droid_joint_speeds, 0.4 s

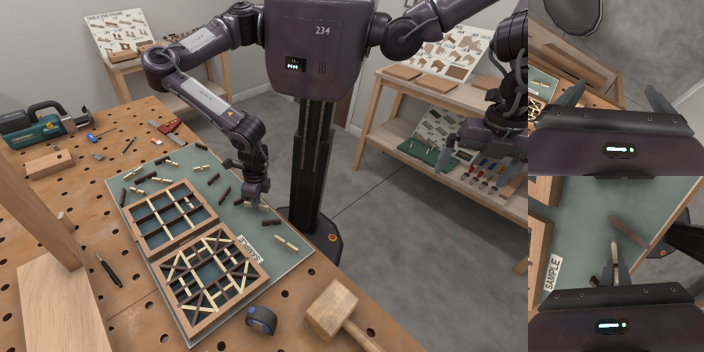R joints 81 24 -110 103 -69 -13 74, 384 -65 40, 0 0 -100, -100 -8 0, 7. L joints 14 129 -19 125 -65 30 120, 329 434 290, 0 0 -100, 0 100 0, 110. Torso joints 877. Base. Camera 906 192 702, -67 -29 -68, -38 92 -2

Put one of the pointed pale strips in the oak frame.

[0.16, 0.09, 0.03, 0.09, -0.07, 0.14, -0.04, 1.00, -0.01, 0.00, 0.01, 0.00, 0.00, 0.00, 0.00, 0.00, 0.000, 0.000, 0.000, 0.000]
